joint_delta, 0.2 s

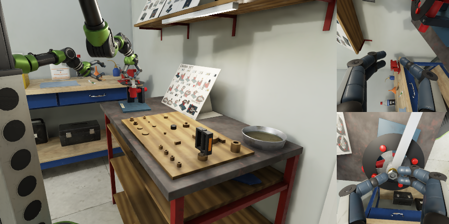R joints -18 28 73 -33 -75 -127, 669 -93 1034, 1 -2 -100, -83 56 -2, 17, tips 0 -18 129, 12 17 130, -12 17 130. L joints -6 -3 102 14 -56 -19, 639 101 1085, 92 -38 -10, -10 4 -99, 30, tips 0 24 145, 12 -23 146, -12 -23 146. Torso joints 802. Base. Camera -504 -705 1223, 91 29 -30, 31 -95 1

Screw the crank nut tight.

R535457566690620170492t500505500i500495500m500495500 L449485455525559463501t500500500i500500500m500500500 B500500500
